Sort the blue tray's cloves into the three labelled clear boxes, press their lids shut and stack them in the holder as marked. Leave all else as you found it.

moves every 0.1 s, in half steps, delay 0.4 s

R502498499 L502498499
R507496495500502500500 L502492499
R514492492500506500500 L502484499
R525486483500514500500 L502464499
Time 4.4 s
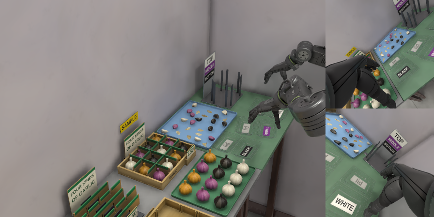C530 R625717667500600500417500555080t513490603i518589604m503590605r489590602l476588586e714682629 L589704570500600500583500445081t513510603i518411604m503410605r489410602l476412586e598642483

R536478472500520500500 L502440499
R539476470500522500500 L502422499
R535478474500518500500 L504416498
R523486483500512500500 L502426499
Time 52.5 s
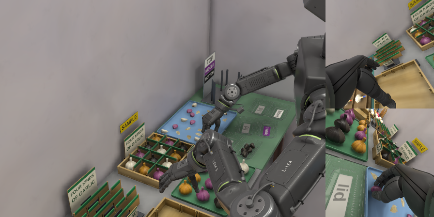C530 R546742609497600499411496455012t513525605i520549606m505551605r492534551l482533546e633669621 L507702483500600500597500477081t513510603i518411604m503410605r489410602l476412586e544653402

R628498509499538498500
R630498514501540497500e640510405
R633498517503540497500e640518379
R632500518503540497500e634536345
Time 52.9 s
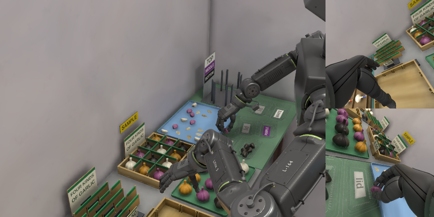C530 R563738610497600499403497476012t513525605i521549606m505551605r491535551l482534546e645654625 L508701482500600500597500477081t513510603i518411604m503410605r489410602l476412586e544653402

R628504515503540497500e614546323
R620510512501538497500t502506498i499497499r500500499e584550321
R595526508501534497500e548554347
R563542506501530497500t501505498i499498499m500498499e514560381
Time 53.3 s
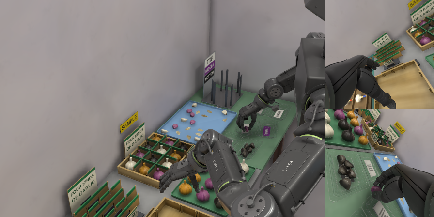C530 R585738612498600499400498499012t513525605i521549606m505551605r491535551l482534546e668654611 L508701482500600500597500477081t513510603i518411604m503410605r489410602l476412586e544653402

R533546501499524498500t500502500i500499500m500499500r500500501e495558417
R513542499499516498500t499500500i501500500m500501500e487548445
R504526498499508498500t499499500i500501500m500502500e489532468
Rt499498500i500502500m500503500
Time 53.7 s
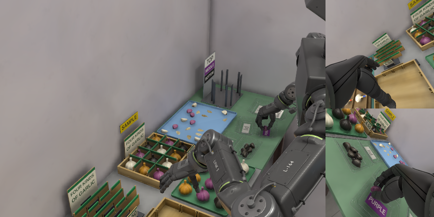C530 R604740615499600500402498521012t513525605i520549606m505550605r491534550l482534546e684661583 L508701482500600500597500477081t513510603i518411604m503410605r489410602l476412586e544653402

R502504499t500497500i500503500m500503500
Rt500495500i500507500m500506500l500500501
Rt500497500i500507500m500504500r500500502
Rt500499500l500500501
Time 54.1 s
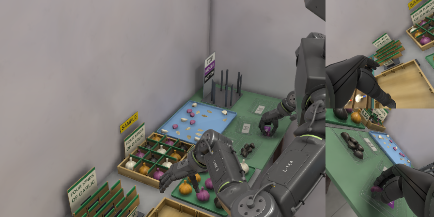C530 R606747615500600500405500530014t513524605i521550606m505552605r491534551l482534546e683670571 L508701482500600500597500477081t513510603i518411604m503410605r489410602l476412586e544653402

Rt500501500l500500501
Rr500500502l500500501
R500500500i499500499l500500501
Rl501500501
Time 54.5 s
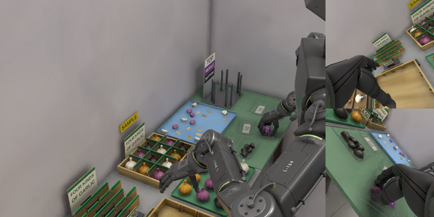C530 R606747615500600500405500530024t512520605i521556606m505557605r491534552l481534547e682670571 L508701482500600500597500477081t513510603i518411604m503410605r489410602l476412586e544653402

Rr500500501
Rl501500501
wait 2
R500486500500498500500l500499501e501502491
R497472503500496500500t500498500i500502500m500503500e499506483
R479456513501492502500t500494500i500506500m500506500e490520487
R459450526501490502500m500506500e473538498
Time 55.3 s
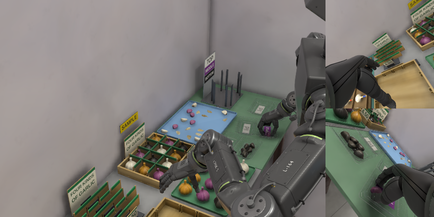C530 R606747615500600500405500530024t513521605i520558605m505557605r491534555l482534549e682670571 L508701482500600500597500477081t513510603i518411604m503410605r489410602l476412586e544653402

R429460543501488502500e450558526
R409478556501490502500e432562555
R395494564501490502500
R389498567501492502500e422534598
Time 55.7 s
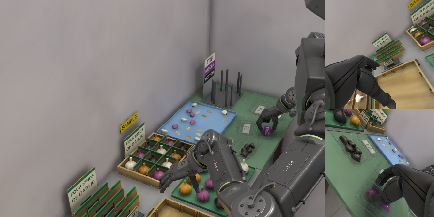C530 R604742616499600500404499527030t512518605i520561605m505561605r491534555l482533550e682672569 L508701482500600500597500477081t513510603i518411604m503410605r489410602l476412586e544653402

R389498567501492502500
R391496566501492502500
R391496566501492502500
R393498565501492502500
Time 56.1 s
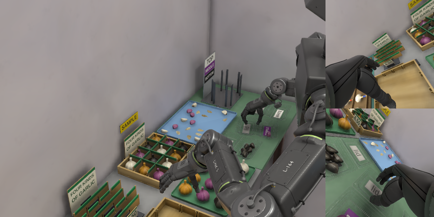C530 R588739626498600500402498521036t512515605i520564605m505564605r491534555l482533550e672681577 L508701482500600500597500477081t513510603i518411604m503410605r489410602l476412586e544653402

R393498565502492504500
R392498563502492504500
R390498564502492504500
R392498563501492502500
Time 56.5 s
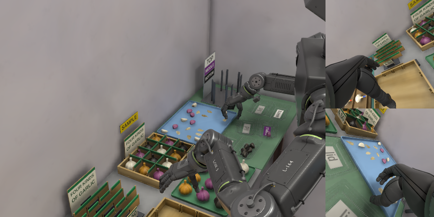C530 R569739638498600500401498516036t512515605i520564605m505564605r491534555l482533550e656685594 L507701482500600500597500477081t513510603i518411604m503410605r489410602l476412586e544653402

R400498560503492501500
R409500552503494501500
R430500539503494503500
R452500525
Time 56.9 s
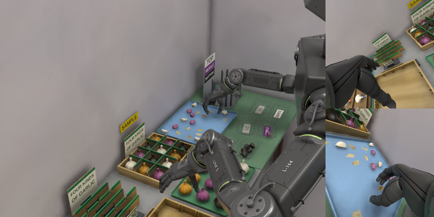C530 R549739649497600500401497511036t512515605i520564605m505564605r491534555l482533550e637686606 L508701482500600500597500477081t513510603i518411604m503410605r489410602l476412586e544653402

R475500513501498502500
hold
hold
hold
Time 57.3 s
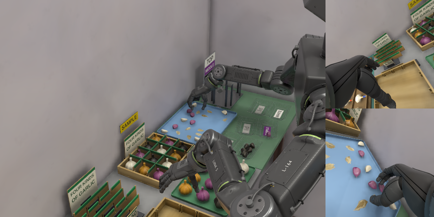C530 R534739659496600500400496507036t512515605i520564605m505564605r491534555l482533550e616683612 L507702483500600500597500477081t513510603i518411604m503410605r489410602l476412586e544653402

hold
R491506493t500505500i500496500m500495500
R483516490
R475526487i500496500
R477534486t500504499i500499500
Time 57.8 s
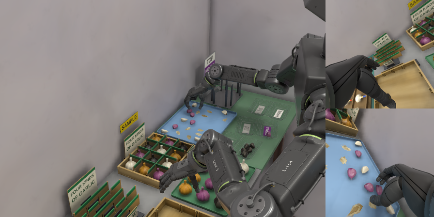C530 R532739660496600500400496506036t512515605i520564605m505564605r491534555l482533550e611682612 L508701482500600500597500477081t513510603i518411604m503410605r489410602l476412586e544653402

R483532490t500506499i500498500m500498499r500500498l500500499
R492528492t500505500i500496500m500495500r500499500l501500500
R501518497m500495500
Rt500503500i500496500m500496500
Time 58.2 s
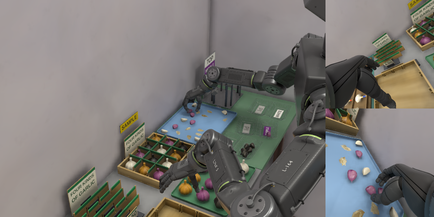C530 R529742659496600500400496506027t513520605i520560605m505559605r491534555l482533550e608682611 L508701482500600500597500477081t513510603i518411604m503410605r489410602l476412586e544653402

R502502499t500504500i500496500m500495500r500500501l500500501
Rt500504500i500496500m500495500
Rt500502500i500496500m500497500
Rt500499499i500496500m500501499
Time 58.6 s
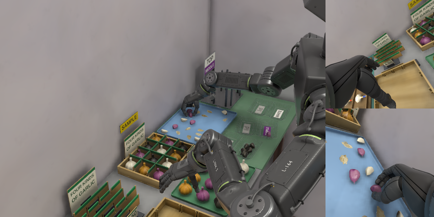C530 R527747658496600500400496506018t513525604i520556605m505554605r492533555l482533550e604683610 L508701482500600500597500477081t513510603i518411604m503410605r489410602l476412586e544653402

Ri500496500
Rt500503499i500500499m500498499
Rt500507499i500499499m500495499r500500498l500500498
R504500498
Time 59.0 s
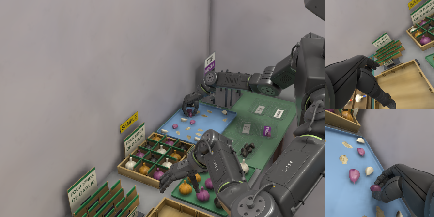C530 R527747658496600500400496506014t513525605i520552605m506552606r492534556l482533550e603683610 L508702482500600500597500477081t513510603i518411604m503410605r489410602l476412586e544653402

R504488498r500500497
R506474498l501500498
R523456492500502500500r500500498
R547446487500504500500i499498500r500501498l501501498
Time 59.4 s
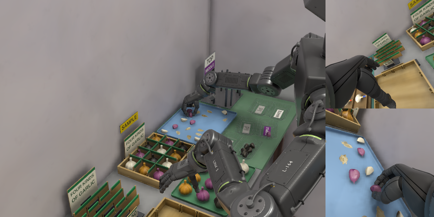C530 R527747658496600500400496506013t513526604i520551605m506551605r492534555l482533549e603683610 L508701482500600500597500477081t513510603i518411604m503410605r489410602l476412586e544653402

R580458474500506500500
R605478466500508500500
R621492462499508498500e631510477
R627496461499508498500
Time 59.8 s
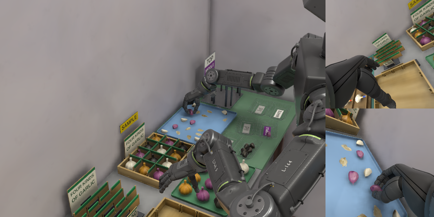C530 R529742657496600500400496507012t513526604i520551605m506551605r492533552l482533547e607683610 L507702483500600500597500477081t513510603i518411604m503410605r489410602l476412586e544653402

R627498461498510496500
R629500460499510498500
R630500462499510498500
R630500462499510498500
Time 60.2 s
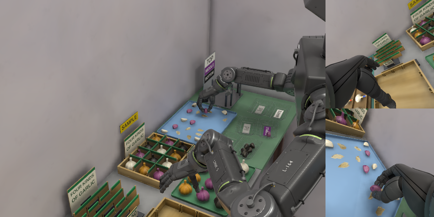C530 R546738652496600501401496511012t513526604i519551605m506551605r492534551l483534546e628685609 L508701482500600500597500477081t513510603i518411604m503410605r489410602l476412586e544653402

R628500463498510496500
R628500463498510496500
R628500463498510496500
R628500463499510498500e581470420
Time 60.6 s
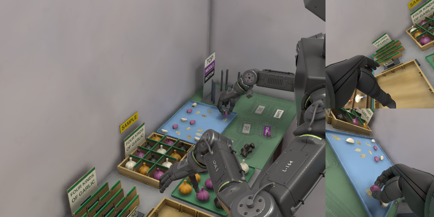C530 R568738645497600501402497517012t513526604i519551605m506551605r492534551l483534546e650684601 L508701482500600500597500477081t513510603i518411604m503410605r489410602l476412586e544653402

R625502462499510498500
R620506464499508498500e556478413
R595522473499506498500e528500423
R564538481499504498500t500504499m499498499e506514443
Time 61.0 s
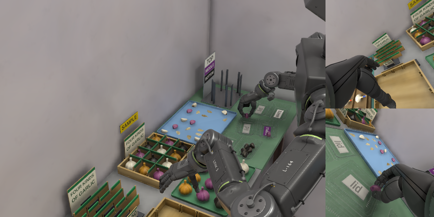C530 R590738638499600500403499523012t513526604i519551605m506551605r492534551l483534546e667680589 L507702482500600500597500477081t513510603i518411604m503410605r489410602l476412586e544653402

R533546490t500501500i500499500m500499500
R513542495t500499500i500501500m500501500
R504528498t500499500i500502500
Rt500498500i500503500m500502500
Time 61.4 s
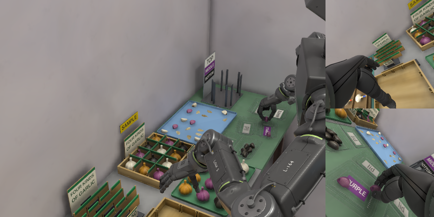C530 R609740633499600500404499528012t513526604i519551605m506551605r492534551l483534546e677676575 L508701482500600500597500477081t513510603i518411604m503410605r489410602l476412586e544653402

Rt500497500i500503500m500503500
Rt500496500i500504500m500504500
Rm500504500r500500501l500500501
Ri500503500m500503500r500500502l500499502
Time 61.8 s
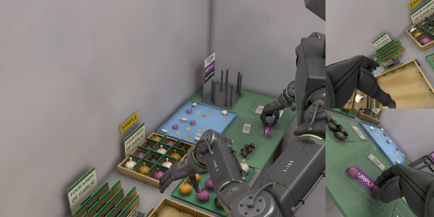C530 R612747632500600500404500528014t513525605i519552605m506552605r492534551l483534546e676679571 L508701482500600500597500477081t513510603i518411604m503410605r489410602l476412586e544653402

R500490500500504500500r500499502
R500476500500506500500r500499502l500499502
R483460507500514500500t500495500i500506500m500506500r500500502
R461448516503522501500t500494500m500507500l500500502
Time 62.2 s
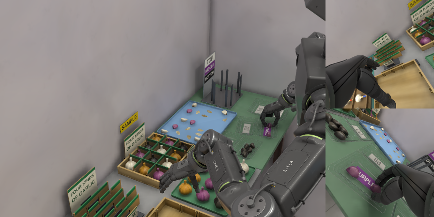C530 R612747632500600500404500528022t513521605i519556605m506556605r492534552l482534547e676679571 L508701482500600500597500477081t513510603i518411604m503410605r489410602l476412586e544653402

R427456529503528501500
R401474538501530502500r500500501
R384490545501530502500
R377496548501530502500e398570535
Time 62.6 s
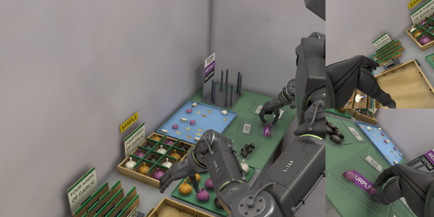C530 R610743632500600500406500534028t513519605i520560605m506560605r492534554l482533549e676678571 L508701482500600500597500477081t513510603i518411604m503410605r489410602l476412586e544653402

R377498548503530501500
R377498548503532501500
R379498547503532501500
R376498546503530501500
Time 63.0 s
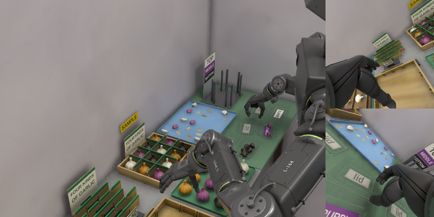C530 R593738639499600501413499550036t513515605i520563605m506564605r492534555l482533550e668686575 L508701482500600500597500477081t513510603i518411604m503410605r489410602l476412586e544653402

R376498546503530503500
R376498546503530503500
R378498545503530503500
R378498545501528502500
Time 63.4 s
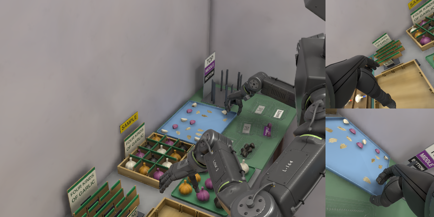C530 R572739648499600501424498565036t513515605i520563605m506564605r492534555l482533550e647696581 L507701482500600500597500477081t513510603i518411604m503410605r489410602l476412586e544653402

R384500543501528502500
R393502539503526501500
R415502530503522501500
R440502521503514501500
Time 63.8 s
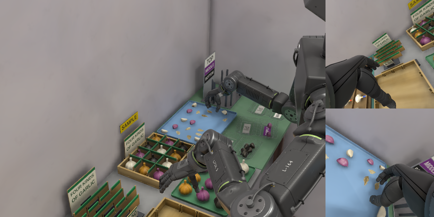C530 R550738657498600503438497578036t513515605i520563605m506564605r492534555l482533550e624700587 L507701482500600500597500477081t513510603i518411604m503410605r489410602l476412586e544653402

R465502510501508502500
hold
hold
hold
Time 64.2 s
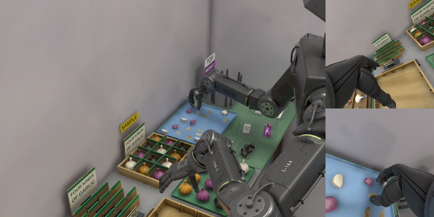C530 R532739664498600503450496587036t513515605i520563605m506564605r492534555l482533550e602696591 L507702482500600500597500477081t513510603i518411604m503410605r489410602l476412586e544652402

R502498499
hold
hold
hold
hold
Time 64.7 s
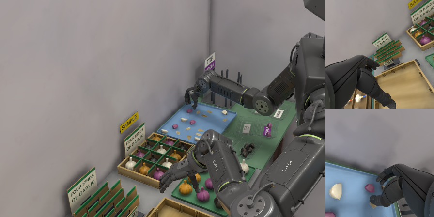C530 R529739665498600504452496588036t513515605i520563605m506564605r492534555l482533550e597694592 L507702482500600500597500477081t513510603i518411604m503410605r489410602l476412586e544652402

hold
R496506506t500505500i500496500m500496500
R488516512i500495500m500495500
R481526517m500495500
R480534515t500505499m500498499r500500499l500500499
R487532510t500502500i500498500m500498500r499500500l501500500
R495526504502500499500t500504500i500495500m500495500r499500500l501500500
R500516500t500503500m500496500r500500501
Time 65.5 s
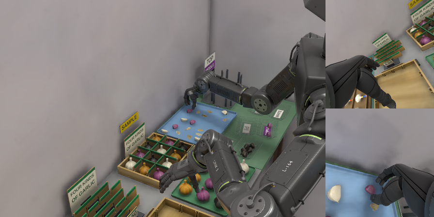C530 R528741666498600504452496588028t513519605i520559605m506560605r492534555l482533550e596693593 L508701482500600500597500477081t513510603i518411604m503410605r489410602l476412586e544652402

Rt500504500i500495500m500495500
Rt500504500i500495500m500495500
R502502499t500504500i500495500
Rt500505500i500494500m500495500
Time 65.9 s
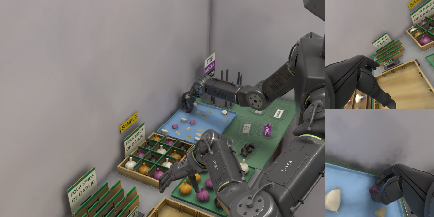C530 R525746668498600504452496588021t513522604i520556605m506556605r491534555l482533550e591690595 L507702482500600500597500477081t513510603i518411604m503410605r489410602l476412586e544652402

Rt500500499m500501500
Rt500505499i500498499m499498499r500500499l500500499
Rt501506498r500500497l500500498
Rt501507499i500498499m500496499
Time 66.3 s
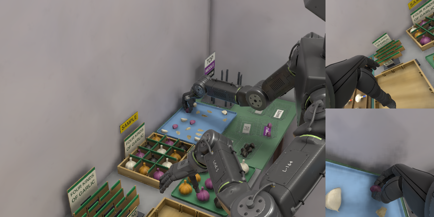C530 R525747668498600504452495588014t513525605i520550606m506552605r492534556l483533550e591689595 L508701482500600500597500477081t513510603i518411604m503410605r489410602l476412586e544652402

R504500498m500497499l500500498
R502488499500496500500i499497499r500500498l500500498
R506472498500492500500
R526456489500484500500
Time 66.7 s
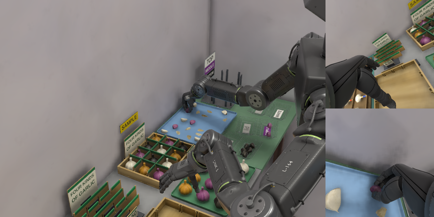C530 R525747668498600504452495588013t513525604i520550606m505551605r492534554l482533549e591689595 L508702482500600500597500477081t513510603i518411604m503410605r489410602l476412586e544652402

R552448474497476499500
R583460456497472499500
R605476445497472499500r500501499l500501499
R619492438499474498500
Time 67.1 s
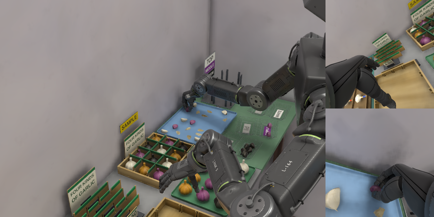C530 R525744668498600504450496586012t513525605i520550606m505551605r492534552l482533547e592690595 L507702482500600500597500477081t513510603i518411604m503410605r489410602l476412586e544653402

R623498437499474498500
R624500434499474498500
R624500434497474499500
R627500435497474499500
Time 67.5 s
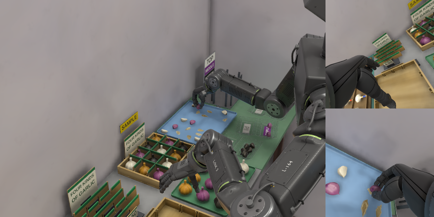C530 R539738661498600503437496577012t513525605i520550605m505551605r492534551l482533546e608696592 L508701482500600500597500477081t513510603i518411604m503410605r489410602l476412586e544652402

R627500435497474499500
R625500436497474499500e625468451
R624500434497474499500
R625498436497474499500
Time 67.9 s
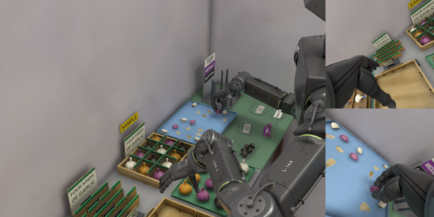C530 R561738649499600503426497567012t513525605i520550605m505551605r492534551l482534546e632699585 L508701482500600500597500477081t513510603i518411604m503410605r489410602l476412586e544652402

R625500436499476498500
R625500436499476498500
R619504438497476499500
R596520450497474499500t500506498
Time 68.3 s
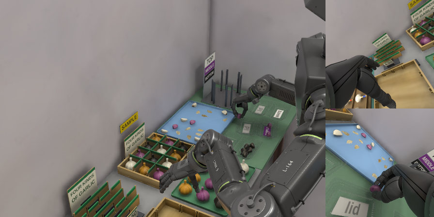C530 R582738638499600502416498554012t513525605i520550605m505551605r492534551l482534546e655694576 L508701482500600500597500477081t513510603i518411604m503410605r489410602l476412586e544653402

R570538466497476499500t500505499m500499500e541456489
R538546482499480498500t500502500i500499500
R517544493499484498500t500499500i500501500m500501500
R506528498t500499500i500502500m500501500
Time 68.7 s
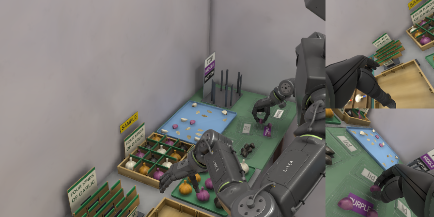C530 R603739627499600501409499541012t513525605i520550605m505551605r492534551l482534546e674682567 L508701482500600500597500477081t513510603i518411604m503410605r489410602l476412586e544653402

Rt500498500i500502500m500502500
Rt500497500i500503500m500503500
Rt500496500i500506500m500505500r500500502l500500501
Rr500499502
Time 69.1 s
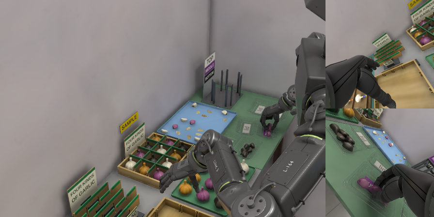C530 R609746623500600501405500530014t512524605i520550606m505552605r492534551l482534546e679677566 L508701482500600500597500477081t513510603i518411604m503410605r489410602l476412586e544653402

Rt500499500r500499503
Rl500500501
R500500500r500500502l500500501
Rl500500501
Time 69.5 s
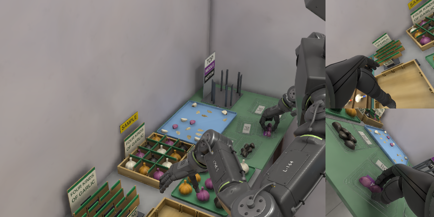C530 R610747623500600501404500529021t512521605i520555606m505556605r492534552l482534546e678677567 L508701482500600500597500477081t513510603i518411604m503410605r489410602l476412586e544653402

R500502500r500500502l501499503
Rr500500501
R500500500l500500501
Rl500500501
hold
R502492499
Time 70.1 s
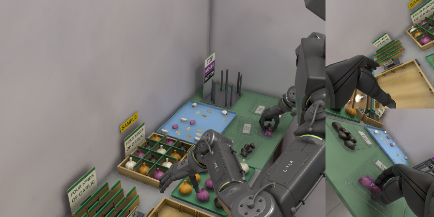C530 R609747623500600501404500529024t512521605i520557606m505557606r492534555l482533548e678677567 L508701482500600500597500477081t513510603i518411604m503410605r489410602l476412586e544653402

R502480499498504501500
R489464500498508501500t500496500i500505500m500505500
R465452504501514502500t500494500i500506500m500506500
R431454507501516502500
R402470509501514502500i500503500m500503500
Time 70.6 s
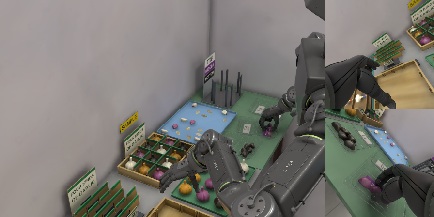C530 R609747623500600501404500529024t512521605i520557606m505557606r492533555l482533550e678677567 L508701482500600500597500477081t513510603i518411604m503410605r489410602l476412586e544653402

R384486513501512502500e423570524
R374496515501510502500e409574526
R371498514501510502500
R370498512501510502500
